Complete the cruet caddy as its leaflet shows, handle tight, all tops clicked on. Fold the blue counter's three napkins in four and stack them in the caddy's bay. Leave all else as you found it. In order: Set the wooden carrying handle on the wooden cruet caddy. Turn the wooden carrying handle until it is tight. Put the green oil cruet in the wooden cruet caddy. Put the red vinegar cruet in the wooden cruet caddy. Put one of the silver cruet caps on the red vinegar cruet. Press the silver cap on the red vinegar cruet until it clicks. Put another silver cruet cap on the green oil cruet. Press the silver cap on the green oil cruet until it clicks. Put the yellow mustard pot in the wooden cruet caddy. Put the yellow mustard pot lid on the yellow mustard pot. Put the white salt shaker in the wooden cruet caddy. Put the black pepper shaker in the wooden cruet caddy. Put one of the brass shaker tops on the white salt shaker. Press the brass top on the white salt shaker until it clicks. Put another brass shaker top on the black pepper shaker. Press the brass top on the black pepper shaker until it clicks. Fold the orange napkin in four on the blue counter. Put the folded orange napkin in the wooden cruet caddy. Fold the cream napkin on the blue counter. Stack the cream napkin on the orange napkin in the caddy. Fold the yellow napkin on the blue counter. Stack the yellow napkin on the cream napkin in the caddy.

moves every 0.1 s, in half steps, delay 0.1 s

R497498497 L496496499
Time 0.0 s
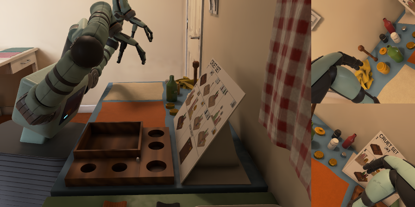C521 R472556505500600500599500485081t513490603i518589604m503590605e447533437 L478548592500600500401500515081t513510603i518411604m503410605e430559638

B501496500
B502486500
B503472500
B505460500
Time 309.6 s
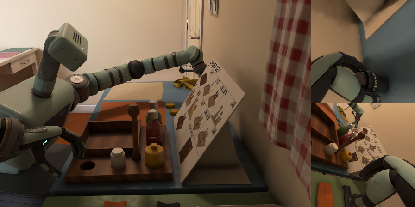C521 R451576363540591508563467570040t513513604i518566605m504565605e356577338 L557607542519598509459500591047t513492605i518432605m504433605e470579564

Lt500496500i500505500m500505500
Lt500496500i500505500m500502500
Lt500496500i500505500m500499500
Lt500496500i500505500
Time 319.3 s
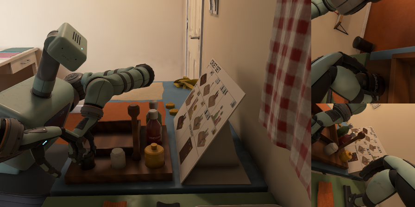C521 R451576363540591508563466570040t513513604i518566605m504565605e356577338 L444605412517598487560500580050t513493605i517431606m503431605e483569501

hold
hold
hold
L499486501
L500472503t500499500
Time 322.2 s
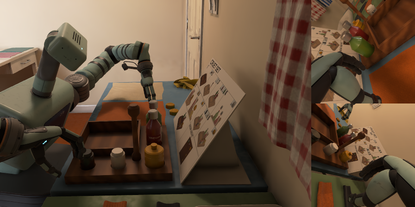C521 R451576363540591508563466570040t513513604i518566605m504565605e356577338 L491594505507600502464501593059t513496605i517425606m503425605e438564585

L559510557500468503500
L567514546500468500500
L570518529500472500500
L564520515501478499500
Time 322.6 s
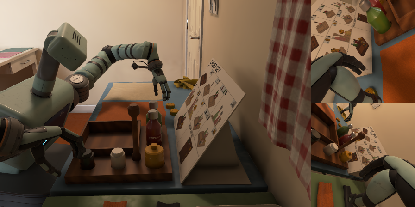C521 R451576363540591508563466570040t513513604i518566605m504565605e356577338 L505597517504600502443500582059t513496605i517425606m503425605e440565584

L548524505501484499500e532508487
L531528502501490499500
L514524500
L504518499
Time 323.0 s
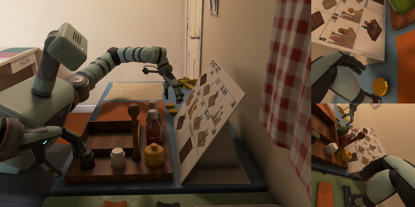C521 R451576363540591508563467570040t513513604i518566605m504565605e356577338 L515603519503600504434499575059t513496605i517425606m503425605e444567583

L500508500
hold
hold
L497496500
hold
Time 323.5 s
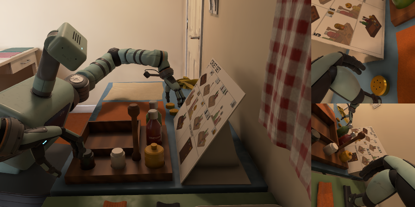C521 R451576363540591508563466570040t513513604i518566605m504565605e356577338 L515605518504600504434500575059t513496605i517425606m503425605e444567583

hold
L497496497
hold
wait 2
L499506501
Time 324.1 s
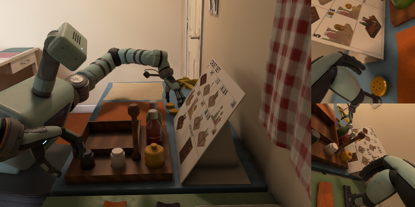C521 R451576363540591508563467570040t513513604i518566605m504565605e356577338 L515605518504600504434500575059t513496605i517425606m503425605e444567583

L499514501
L497522503
L499526501
L499526501
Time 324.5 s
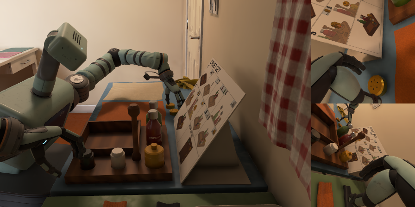C521 R451576363540591508563467570040t513513604i518566605m504565605e356577338 L515610518504600504434500576059t513496605i517425606m503425605e444568583

L499522501
L497518500
L497512500
hold
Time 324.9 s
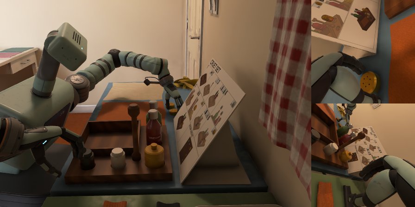C521 R451576363540591508563467570040t513513604i518566605m504565605e356577338 L515615518504600504434500575059t513496605i517425606m503425605e444569583

hold
L499498501
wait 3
Lt500496500i500504500m500505500
hold
Li500504500m500505500
